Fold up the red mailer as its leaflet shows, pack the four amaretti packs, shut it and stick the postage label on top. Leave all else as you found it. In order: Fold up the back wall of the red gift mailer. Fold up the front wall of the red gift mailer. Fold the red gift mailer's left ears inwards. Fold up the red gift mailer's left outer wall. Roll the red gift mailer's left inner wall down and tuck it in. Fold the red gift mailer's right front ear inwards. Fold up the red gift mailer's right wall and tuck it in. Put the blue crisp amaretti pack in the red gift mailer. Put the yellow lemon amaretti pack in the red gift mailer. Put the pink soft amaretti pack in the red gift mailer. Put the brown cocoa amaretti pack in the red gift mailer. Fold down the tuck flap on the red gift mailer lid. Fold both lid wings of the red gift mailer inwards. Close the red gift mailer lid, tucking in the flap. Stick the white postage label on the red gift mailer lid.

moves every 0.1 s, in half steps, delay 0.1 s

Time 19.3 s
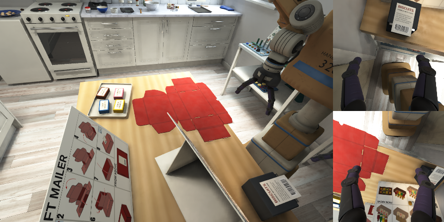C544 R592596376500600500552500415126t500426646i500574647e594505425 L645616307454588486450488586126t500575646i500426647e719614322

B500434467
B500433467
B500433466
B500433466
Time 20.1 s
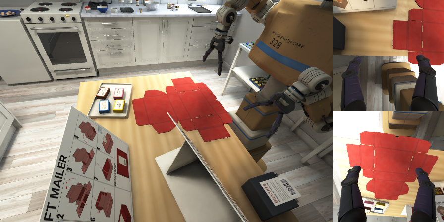C544 R565596446500600500535500406126t500426646i500574647e576505492 L603616368453588495468488594126t500575646i500426647e679614368

B500457478
B500466483
B501476488
B501486493
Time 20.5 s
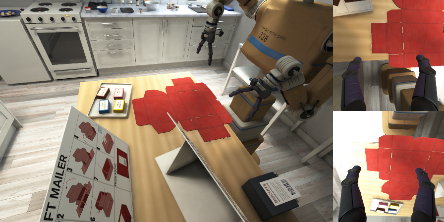C544 R559596469500600500529500404126t500426646i500574647e573505516 L592616388452588498474488596126t500575646i500426647e668614385

L501498496
hold
hold
hold
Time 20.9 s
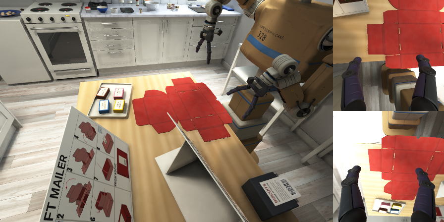C544 R558596471500600500528500404126t500426646i500574647e572505520 L591616390452588498474488596126t500575646i500426647e665614388

hold
hold
hold
hold
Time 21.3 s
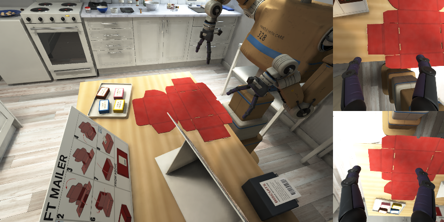C544 R558596471500600500528500404126t500426646i500574647e572505521 L591616390452588498474488596126t500575646i500426647e665614388

R502506500e488526502 L502506500e497506482
R502520502e477564507 L502520502e496518456
R502536502e473588506 L502536502e493526438
R502546502e476594502 L502544500e495530436
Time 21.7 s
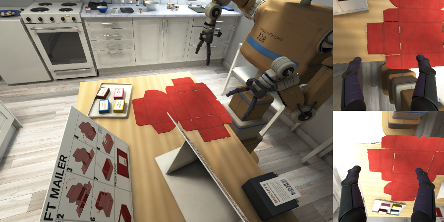C544 R558599471500600500528500404126t500426646i500574647e570511522 L591619390452588498474488596126t500575646i500426647e665616384

R502546502e482584499 L502544500e493530451
R504538501e492562497 L502536502e489532465
R504522501e497536496 L502522502e483526478
Le488512490
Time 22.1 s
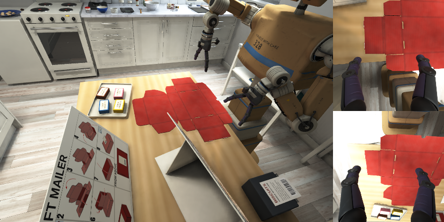C544 R558609471500600500528500404126t500426646i500574647e566529522 L591629390452588498474488596126t500575646i500426647e664622372

R502498502
hold
hold
hold
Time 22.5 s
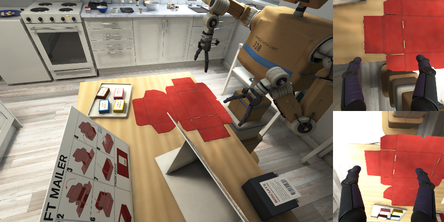C544 R558609471500600500528500404126t500426646i500574647e566530522 L591629390452588498474488596126t500575646i500426647e663624371

L500498502
L490494499492506503500
L465488497481520511500
L437482497466534517500
L411472501449548526500
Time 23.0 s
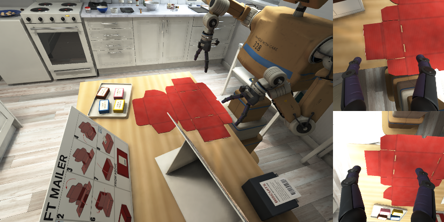C544 R558609471500600500528500404126t500426646i500574647e566530522 L585628389448585495484496599126t500575646i500426647e661623370

L386462507434566532500
L372454521418580534500
L366450540406590534500
L367454556394602534500
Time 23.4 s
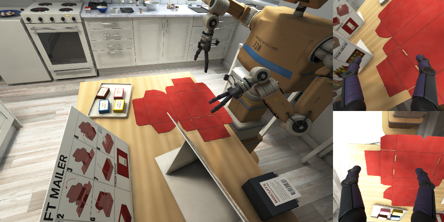C544 R558609471500600500528500404126t500426646i500574647e566530522 L559619392426565486528550582126t500575646i500426647e650618365

L379466570387608531500e439448471
L396488576383612527500
L421512568386610521500
L444534547391608514500
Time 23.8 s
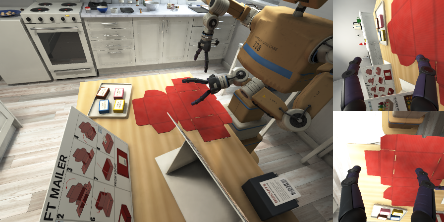C544 R558609471500600500528500404126t500426646i500574647e566530522 L533614407410544507542589483126t500575646i500426647e635605358

L468548517400602507500
L488554486411596499500
L504548461424586495500
L516536445440572493500
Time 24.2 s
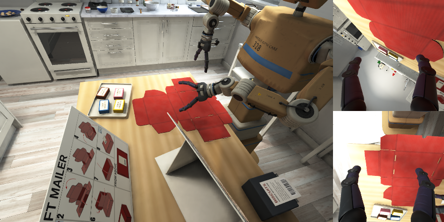C544 R558609471500600500528500404126t500426646i500574647e566530522 L527625409424556534498550413126t500575646i500426647e626590352

L521522438454560491500e475428483
L522510444466546489500
L521500452476532491500
L516496471487520494500
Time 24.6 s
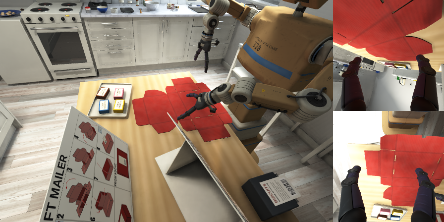C544 R558609471500600500528500404126t500426646i500574647e566530522 L531630397443571541463522410126t500575646i500426647e622576347

L510496486495510497500
hold
hold
hold
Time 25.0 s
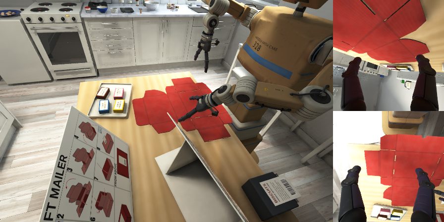C544 R558609471500600500528500404126t500426646i500574647e566530522 L533630394447574542457520412126t500575646i500426647e621573346

hold
hold
L505494503
hold
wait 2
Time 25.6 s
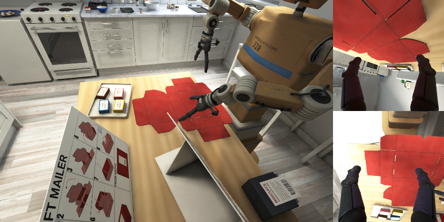C544 R558609471500600500528500404126t500426646i500574647e566530522 L533630394447574542458520412126t500575646i500426647e621573346

R483508494490490501500t500509500i500491500e498504510 L502500502498500500500t500491500i500510500
R466516489481478505500t500512500i500488500e496508525 L502504502t500488500i500512500
R459520486479474507500t500511500i500489500 L503506504t500489500i500511500
R459520486477474507500t500508499i500490499 L503506504t500492500i500511500
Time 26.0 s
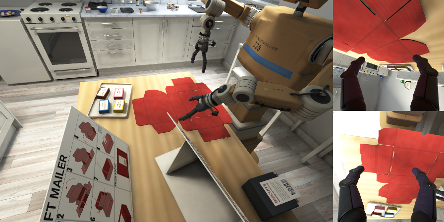C544 R553612469499600492538493408111t500436646i500564647e566531525 L533631394447574541458519411111t500564646i500437647e621573346

R459520486477474507500t500506500i500496500 L502504502t500494500i500504500
R459520486477474509500t500505500i500496500 L502506502t500495500i500504500
R461520485477476511500t500497501i500495501 L502506502t500502500i500503500
R459522484477476511500t500505501i500482500 L502506500t500496501i500517500
